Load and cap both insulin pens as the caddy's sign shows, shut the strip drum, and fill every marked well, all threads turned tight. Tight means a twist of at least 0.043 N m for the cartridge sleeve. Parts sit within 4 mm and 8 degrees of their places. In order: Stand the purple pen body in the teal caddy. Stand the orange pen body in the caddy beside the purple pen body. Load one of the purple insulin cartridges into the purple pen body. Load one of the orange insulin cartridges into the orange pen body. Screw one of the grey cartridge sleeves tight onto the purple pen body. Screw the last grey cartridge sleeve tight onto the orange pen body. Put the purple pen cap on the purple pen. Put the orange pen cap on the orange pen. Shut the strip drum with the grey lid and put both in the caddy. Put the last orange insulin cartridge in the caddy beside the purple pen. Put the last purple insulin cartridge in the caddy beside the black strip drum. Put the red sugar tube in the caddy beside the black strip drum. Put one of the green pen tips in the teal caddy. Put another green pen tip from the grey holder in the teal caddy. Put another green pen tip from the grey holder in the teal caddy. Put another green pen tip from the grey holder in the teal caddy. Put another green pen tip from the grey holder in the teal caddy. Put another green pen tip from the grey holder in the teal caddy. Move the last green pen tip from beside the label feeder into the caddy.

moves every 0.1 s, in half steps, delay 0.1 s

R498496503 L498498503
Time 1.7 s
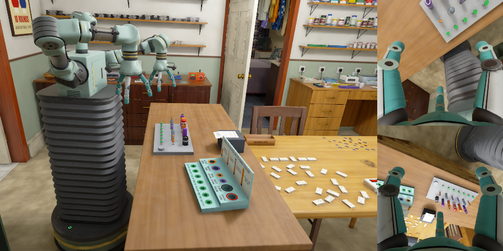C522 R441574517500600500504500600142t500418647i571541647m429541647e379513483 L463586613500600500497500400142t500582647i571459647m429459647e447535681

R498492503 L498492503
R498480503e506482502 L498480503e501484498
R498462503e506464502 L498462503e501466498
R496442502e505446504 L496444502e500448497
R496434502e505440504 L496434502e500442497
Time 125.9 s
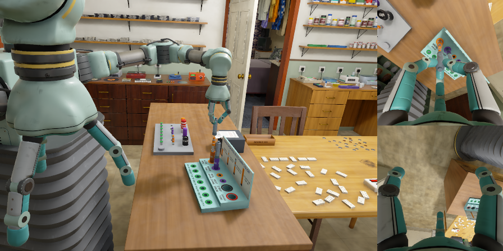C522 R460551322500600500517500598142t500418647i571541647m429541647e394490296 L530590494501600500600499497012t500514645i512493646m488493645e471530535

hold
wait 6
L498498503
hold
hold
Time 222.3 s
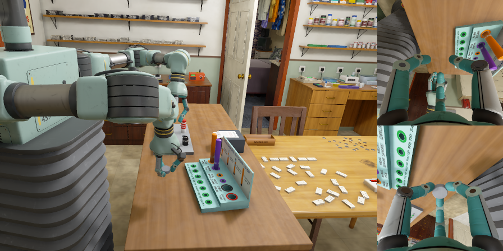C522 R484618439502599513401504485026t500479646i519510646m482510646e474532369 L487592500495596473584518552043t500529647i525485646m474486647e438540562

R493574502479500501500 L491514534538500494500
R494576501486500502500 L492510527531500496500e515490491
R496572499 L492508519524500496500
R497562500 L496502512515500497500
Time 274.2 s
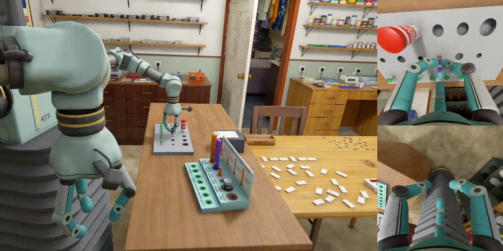C522 R464571331500600500401500485042t500471647i526515647m475515646e407509289 L483632565500600499554499416007t500510646i510494646m489494646e418544568

L498482499i490506494
L498464499
L499442494500496500500
L502426488500492500500
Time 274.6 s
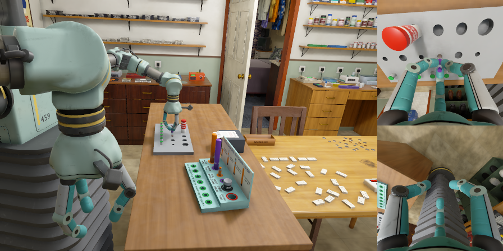C522 R464571331500600500401500485042t500471647i526515647m475515646e407509289 L483629565500600499554499416007t500510646i510495646m489494646e417543568

L507412478500486500500e494500501
L513408467500480500500e504500498
L520414455500472500500
L528426446500466500500
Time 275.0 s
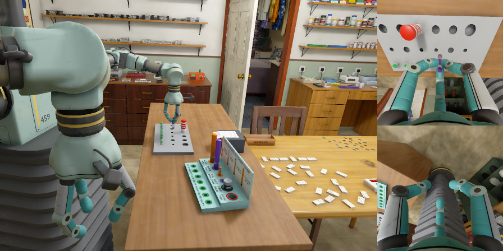C522 R464571331500600500401500485042t500471647i526515647m475515646e407510289 L485613560501600499563499422007t500510646i510495646m489494646e415543568

L531444435502462501500
L533458432500458500500
L534466428500456500500
L534470428500454500500
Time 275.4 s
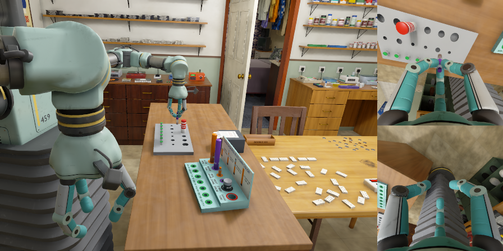C522 R464571331500600500401500485042t500471647i526515647m475515646e407509289 L491605549501600500580499440007t500510646i510495646m489494646e422541567

L534472428499454502500
L534474428499454502500e560482479
L532474428499454502500e559480478
L534474428500454500500e560478476
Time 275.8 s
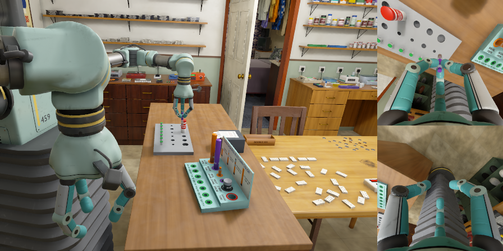C522 R464571331500600500401500485042t500471647i526515647m475515646e407509289 L497601536500600499593500464007t500510646i510495646m489494646e432539564

L533474429500454500500
L534474428500456500500
L534472428500456500500
L534472428500454500500
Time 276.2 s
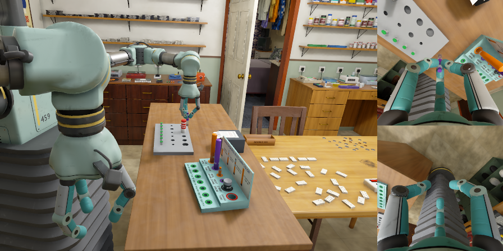C522 R464571331500600500401500485042t500471647i526515647m475515646e407509289 L504596524500600500599500490007t500510646i510495646m489494646e442536559

L533474429500454500500
L533472429498454499500
L533474429498454499500
L534474428498454499500
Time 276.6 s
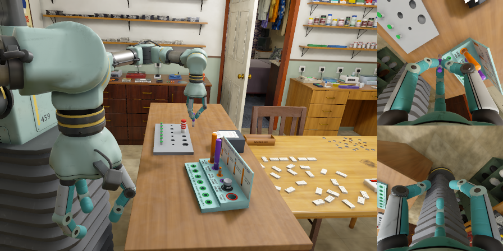C522 R464571331500600500401500485042t500471647i526515647m475515646e407509289 L510592512500600499599500517007t500510646i510495646m489494646e452534553

L534474428500454500500
L534474428500456500500
L533474429500456500500
L533474429500454500500
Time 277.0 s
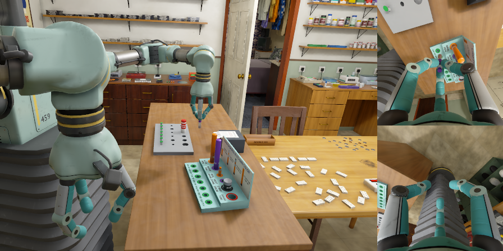C522 R464571331500600500401500485042t500471647i526515647m475515646e407509289 L516588499500600499590500543007t500510646i510495646m489494646e462532545

L535474431500454500500e553482443
L535474431500454500500e554484438
L535476431500454500500
L533480429500454500500
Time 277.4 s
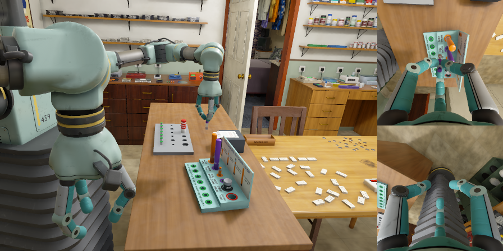C522 R464571330500600500401500485042t500471647i526515647m475515646e407509289 L523584487500600500575500566007t500510646i510495646m489494646e471530536

L533488429500456500500
L533496429498456499500
L533506429498456499500
L533516429498454499500
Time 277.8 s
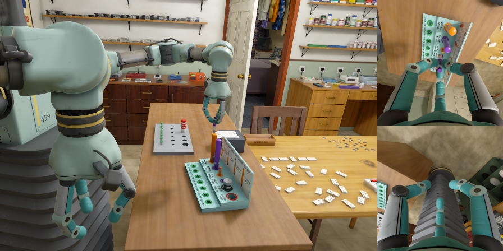C522 R464571330500600500401500485042t500471647i526515647m475515646e407509289 L529583475500600499555501584007t500510646i510495646m489494646e479530525

L533530432500456500500
L531544435500458500500
L526564444500464500500
L522580453500470500500
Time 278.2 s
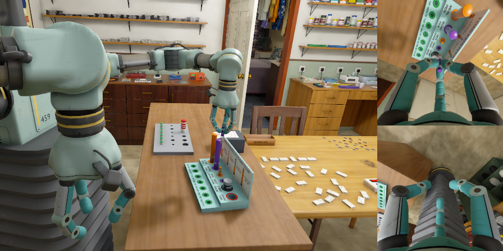C522 R464571330500600500401500485042t500471647i526515647m475515646e407509289 L535591463500600500532501595007t500510646i510495646m489494646e485535513

L516598467500478497500i489505494m510507494
L510608477500484497500
L503608490
L501596496500496500500
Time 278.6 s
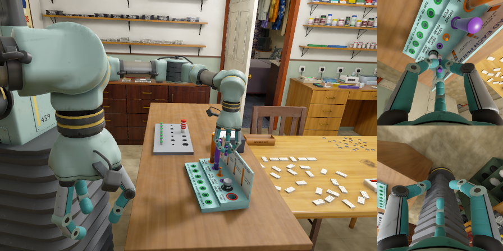C522 R464571330500600500401500485042t500471647i526515647m475515646e407509289 L538609458500600500521500598007t500510646i510494646m489494646e487547508

L499576502
L499554502
L497530500
L497512500
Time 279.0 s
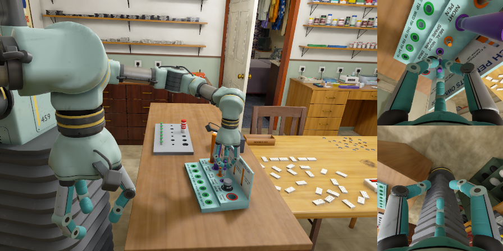C522 R464571330500600500401500485042t500471647i526515647m475515646e407509289 L538620458500600500521500598007t500510646i510494646m489494646e487553507

hold
hold
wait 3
L496498505
hold
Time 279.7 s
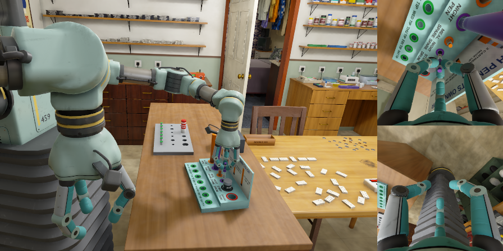C522 R464571330500600500401500485042t500471647i526515647m475515646e407509289 L538621458500600500521500598007t500510646i510494646m489494646e486554507

hold
hold
hold
Li490506494m511505494
hold
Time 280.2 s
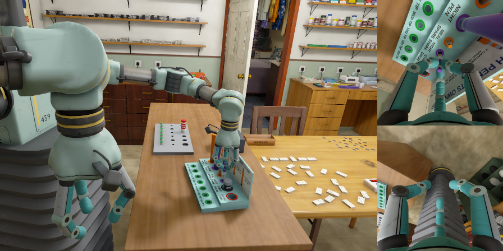C522 R464571330500600500401500485042t500471647i526515647m475515646e407509289 L538621458500600500521500598007t500510646i510494646m489494646e486554507

hold
L499500502
L499504502
L496508502
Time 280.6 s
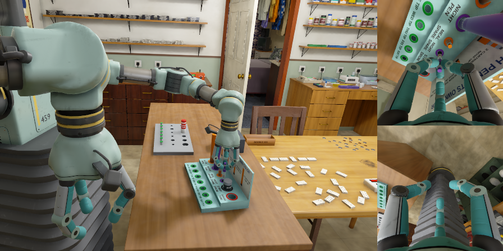C522 R464571330500600500401500485042t500471647i526515647m475515646e407509289 L538621458500600500521500598007t500510646i510495646m490494646e486554507

L496512502
L496512502
L498512503
L497512500
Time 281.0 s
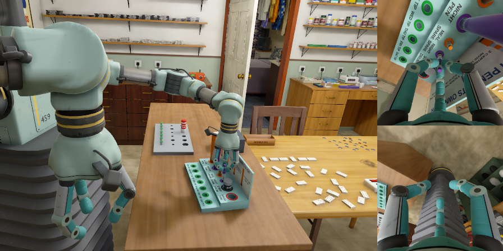C522 R464571330500600500401500485042t500471647i526515647m475515646e407509289 L538624458500600500521500598007t500510646i510495646m490494646e486555507

L497512500
L497512500
L499510502
L498512503
